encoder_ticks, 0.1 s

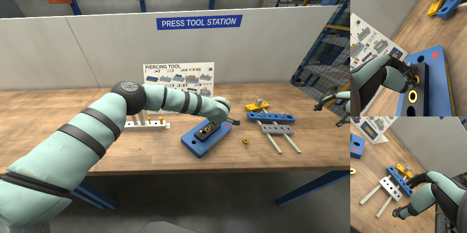R joints 67 86 -46 89 113 -74 26, 560 -403 222, 0 1 -100, 97 26 0, 64, tips 13 1 104, 20 78 105, 6 78 105. L joints 101 21 -96 74 82 -75 110, 586 -44 67, 1 0 -100, -100 -4 -1, 8, tips 13 -29 104, 19 -49 105, 5 -51 105. Torso joints 246. Base. Camera 138 20 517, 71 20 -68, 24 -97 -3
2812,3031,1520,3056,3339,1206,2345,64,13,1,104,20,78,105,6,78,105,3202,2292,955,2891,2984,1199,3303,8,13,-29,104,19,-49,105,5,-51,105,246,0,0,2048

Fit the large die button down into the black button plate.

2815,3028,1520,3051,3340,1202,2343,64,13,1,104,20,78,105,6,78,105,3199,2288,954,2885,2987,1198,3298,15,13,-25,106,20,-53,106,5,-52,106,245,0,0,2048
